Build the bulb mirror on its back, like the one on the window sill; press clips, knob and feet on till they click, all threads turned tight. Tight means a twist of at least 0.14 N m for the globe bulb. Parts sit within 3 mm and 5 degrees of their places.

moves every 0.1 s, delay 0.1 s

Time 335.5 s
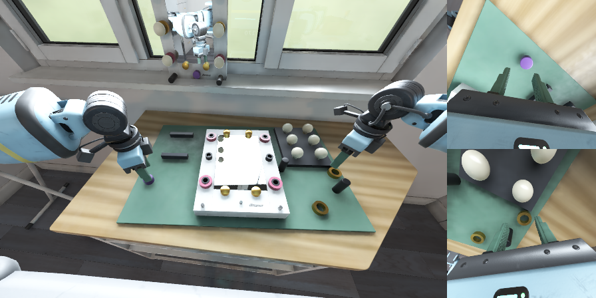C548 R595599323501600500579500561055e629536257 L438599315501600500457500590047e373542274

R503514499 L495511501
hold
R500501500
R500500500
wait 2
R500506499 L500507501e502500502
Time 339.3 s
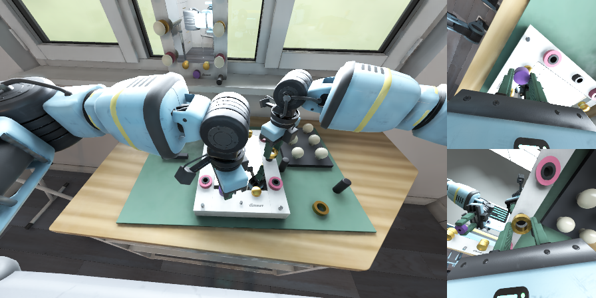C548 R540595332501600499579499561038e598533284 L503590294500600500467500594030e423536300

L523515493e525504501
L509516498500501500500
L501511500
L500503500500501499500
hold
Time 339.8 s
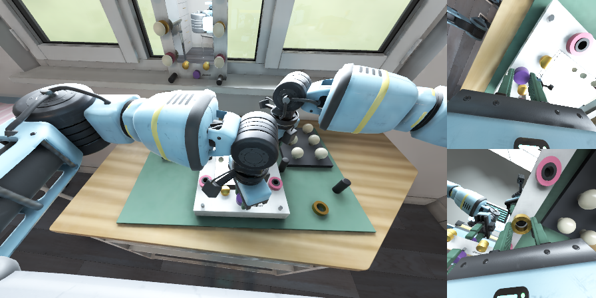C548 R540596332501600500579499561038e598534284 L511596291500600500469500595030e435539301

L499500500500500500500
hold
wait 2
R500501499 L500503500
R499502499 L500506500500500501500
R499505500 L500507500
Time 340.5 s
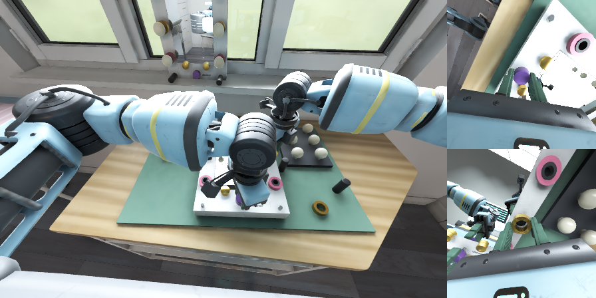C548 R540596332501600500579499561038e598534284 L511597291500600500469500595030e434539301

R500508500 L500508500
R500511500 L500510500
R500512500500500501500 L500513500
R500508500 L500514500
L500516500
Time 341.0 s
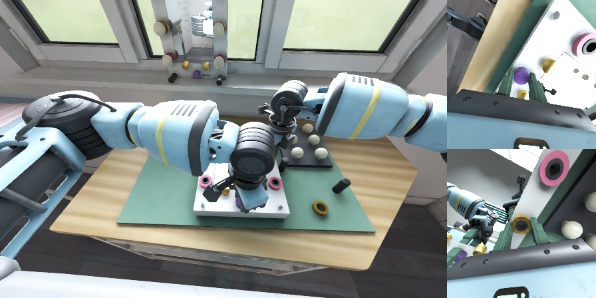C548 R540601332500600499579500561038e598536284 L511601291500600500470500595031e435542302

L500517500
L499515500
L499506500
L499498500
L499497500
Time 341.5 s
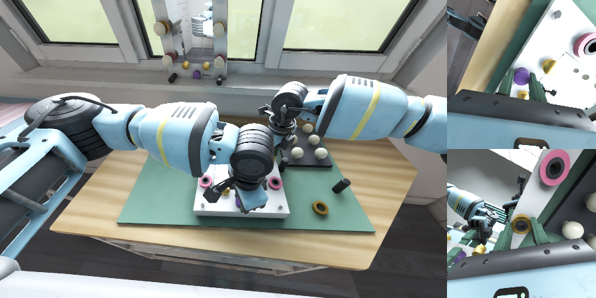C548 R540601332500600500579500561038e598537284 L511602291500600500469500595030e435543302

hold
hold
L500500500500500500500
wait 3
R500500500500500500512 L499499500500500500511
L499498500
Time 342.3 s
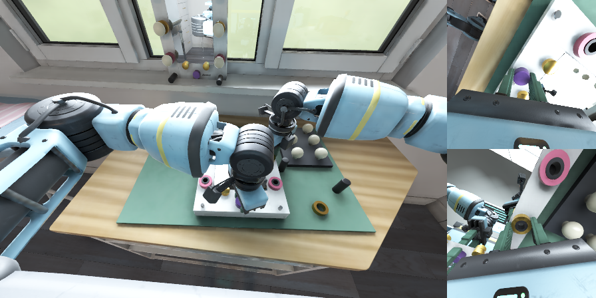C548 R540601332500600499579500561047e598537284 L511602291500600500469500595034e434543301

R499500500 L499497500
L500498500
R500499500 L500498500
R500498500 L500498500
R500494500 L501495500
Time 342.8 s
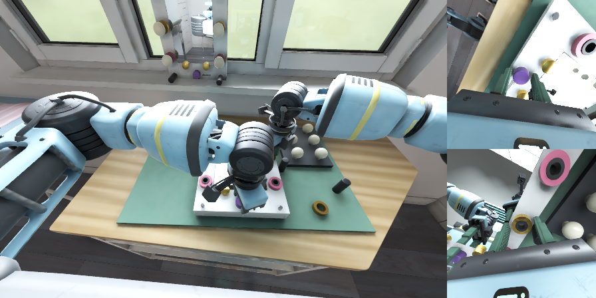C548 R539601332500600499579500561050e598536284 L511601291500600500469500595041e434542301

R501486500 L501488500
R507477497500500500489 L505479504500501499497
R518470491 L514471511501502495500
R531471485 L524471520503503491500
R543483481 L533481528504504489500
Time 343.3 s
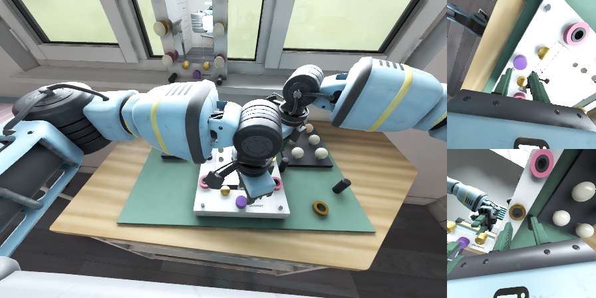C548 R545590329500600500579500561039e602532281 L515590295505600501471500596038e435539301

R549495478 L540493534503505488500
R551501476e539501465 L542501536503505488500e517507499
R551504476e537503463 L542504536503505487500
R550505476e534505461 L542504536503505487500
R550505477500500499500e530507461 L541506535503504488500
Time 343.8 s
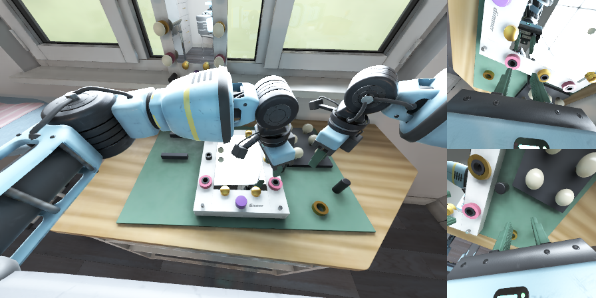C548 R571588316500600500579500561039e623531264 L537588313528596505480501598038e444540301

R548506478e526507461 L539507533503504488500
R540508481e520507467 L532509527502504490500
R524512489e511506480 L518512516501502494500
R510512495 L507512506501501497500
R502507499 L501507502501500498500
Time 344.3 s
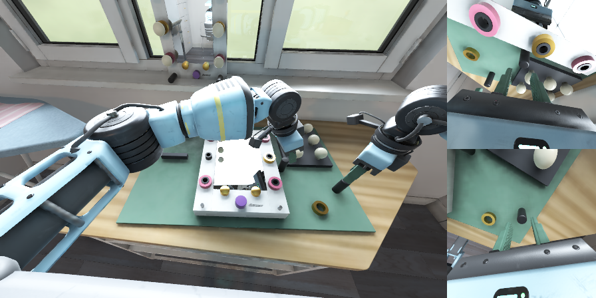C548 R591593307500600500579500561039e635535245 L552592326543590505487500599038e455547299

hold
R500500500
L501501499
hold
hold
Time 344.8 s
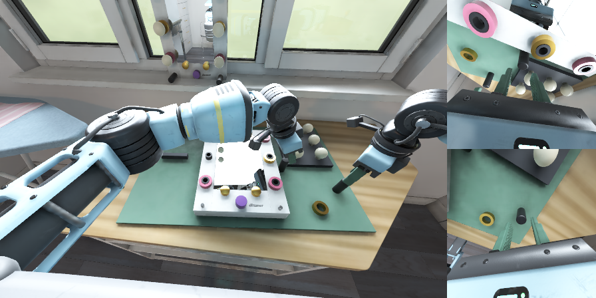C548 R591594307501600500579500561039e636536245 L553593326544590506486500599038e455549299

hold
R500506500 L500511500
R500512500 L501521499
R500520500 L501527499
R500524500500500501500 L500526500
R500522499 L499519500
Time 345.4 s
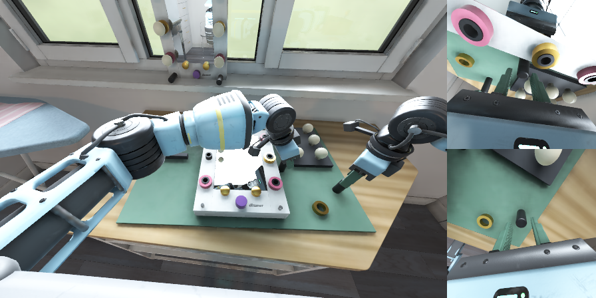C548 R591599307501600500579500561039e636537245 L553601326544590506486500599038e455553298

R500517500 L500509500500500500474
R500511500
R500506500
L500500500
hold
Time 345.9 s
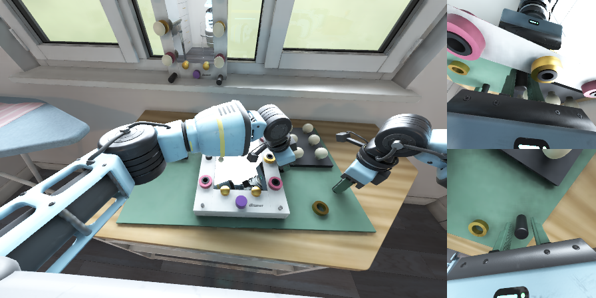C548 R591607307500600500579500561039e636540245 L553606326544590506486500599023e455556298

R500500500500500500474
hold
hold
hold
L500499500
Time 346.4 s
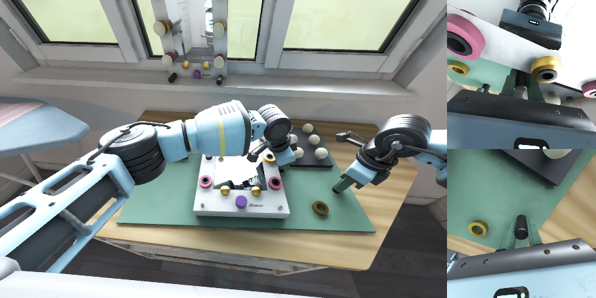C548 R591607307500600500579500561023e636540245 L553606326544590506486500599022e455556298

L500492500
R499499499 L500482500
R495496498 L499469499500501500500e498480503
R488492496 L495459497500503500500
R474489492 L485459492500505500500
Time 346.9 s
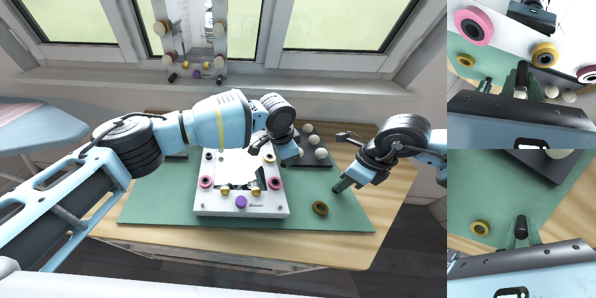C548 R590606306500600500579500561023e636540246 L552596326544590506488500599022e455552298

R462487487 L473466485500506500500
R456486485e489491519 L463479480500506500500
R454486484e487489522 L457492476499506500500
R454486484 L455501474499506500500e453502502
R454486483499500500500 L455505474499506501500
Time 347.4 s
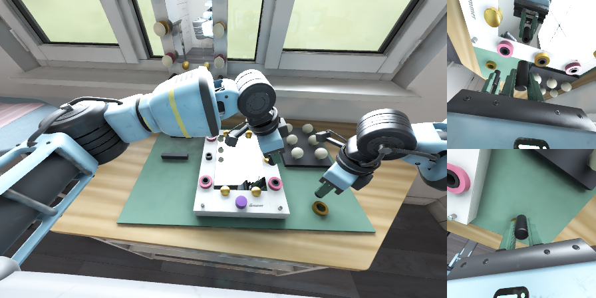C548 R566598298500600500579500561023e629535256 L532584315545589501499499600022e432546301

R454484484 L455503474499507500500
R454486484 L455506474499507500500
R456488485500500500500 L455505475499506500500
R460491486 L455505475499506500500
R473498491 L454505474500506501500e455502484
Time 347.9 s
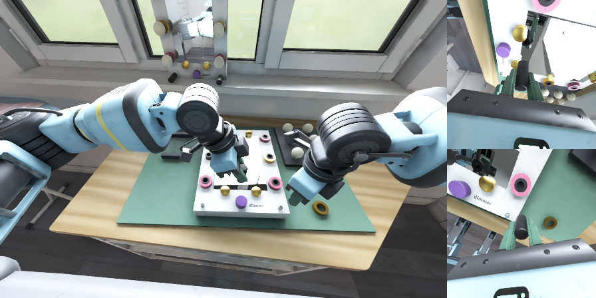C548 R544591290501600500579499561023e618531269 L510586302545589496510500600022e412548298

R487505495e489498509 L455505474500506501500e456500481
R496505498 L458505476499506500500e460501479
R499502500 L463507478499506500500
L475510485
L488510493500502500500
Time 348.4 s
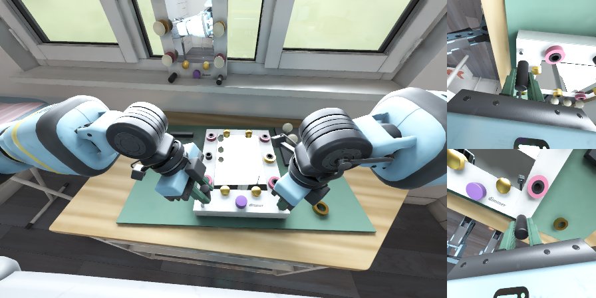C548 R538592289501600500579500561023e613530274 L487589289544589491520499598022e387550286

L496507498
hold
hold
L500500500
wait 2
R499501500 L500502500
R498503500 L499504501
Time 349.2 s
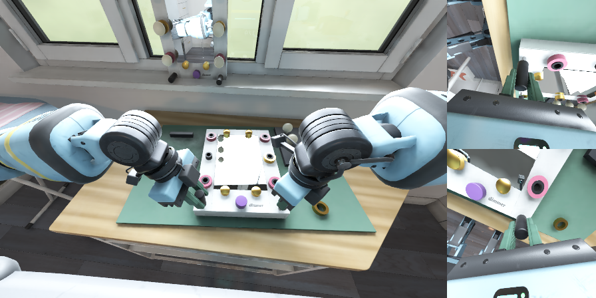C548 R538592289501600500579500561023e612530274 L486591289544589491521500598022e386551285

R499505499 L499506501500500499500
R500507500 L500508500
R500510500500500501500 L500510499
R500513500 L499513500
R500514500 L499514500
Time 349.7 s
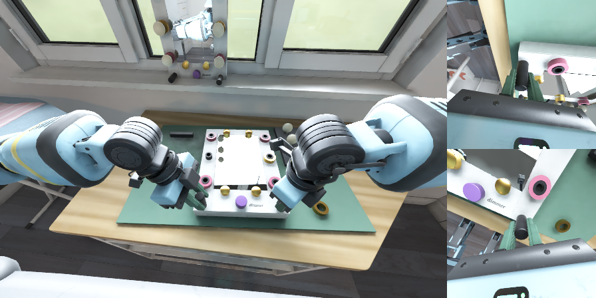C548 R538596289501600499579500561023e612532275 L486595289545589491521499598022e385554284

R500515500 L499514500
R500516500499500500500 L499514500
R500514500 L499513500
R500507500 L499506500
R500500500 L499500500
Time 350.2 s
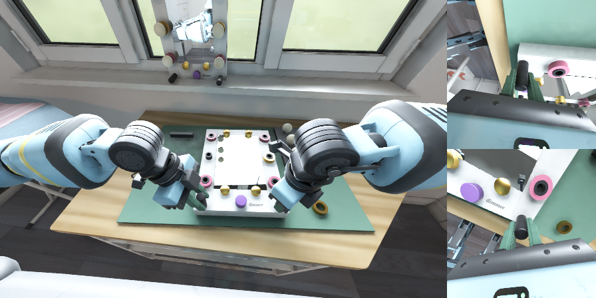C548 R537597289500600500579500561023e612534276 L486596290545589491521499598022e385555285

R500498500 L499498500
hold
hold
R500500500500500500500 L500500500500500500500
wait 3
R500499500500500500511 L500499500500500500511
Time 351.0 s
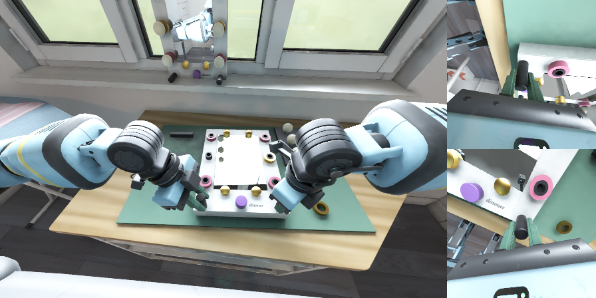C548 R538597289500600500579500561023e612533275 L486596289545589491521499598022e385555284

L499498500
R500498500499500500500 L499498500500500501500
hold
R500499500
R500498500 L500498500
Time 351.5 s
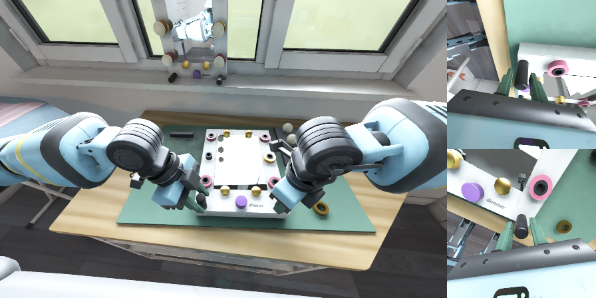C548 R538596289500600499579501561034e612533275 L486595289544589491521499598033e385554284

R500495500 L500494500
R500489500 L500487500
R501480500 L499477501500498501500
R502468501 L497465502500494503500
R508465501500500499521 L491459507501491506516
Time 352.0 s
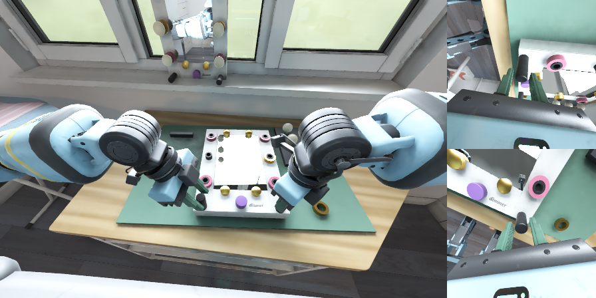C548 R538591288500600499579501561034e613531274 L486589289544590491520500598033e386551285

R524476502 L480463515501488509500
R536494504500500500500 L469473523500485510500e490473493
R540513504 L462487528500484510500
R539527504e527516472 L457498530499485511500
R538531504e524516473 L456504531498485511500
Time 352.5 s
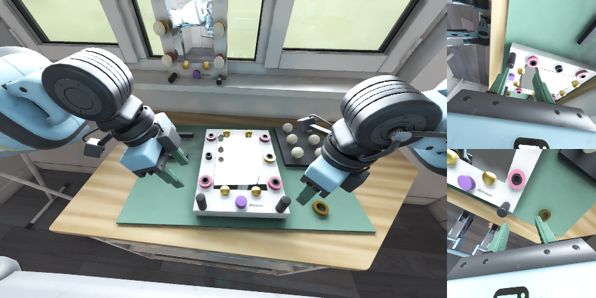C548 R551583290500600499579500561055e623529264 L473573298530595501496500600049e382538283

R536531504e521516473 L456505530498485510500
R534530503 L456505530498484510500
R527527502 L457505529498485510500
R514521501 L458506528497486510500
R504514501 L463507524497487509500
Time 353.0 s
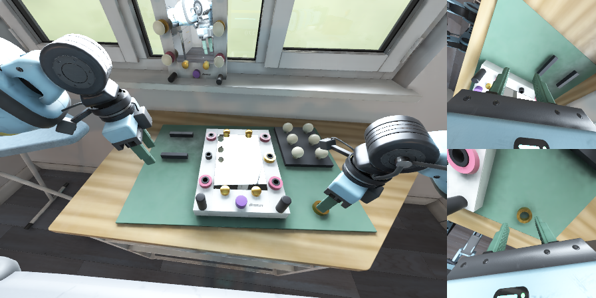C548 R570599291500600499579501561055e633538250 L449575315511599503468501595049e376537278

R501506501 L473507517498490507500e499498499
R500502500 L485505510499494504500e499498499
L494502504e499499499
L499501501
hold
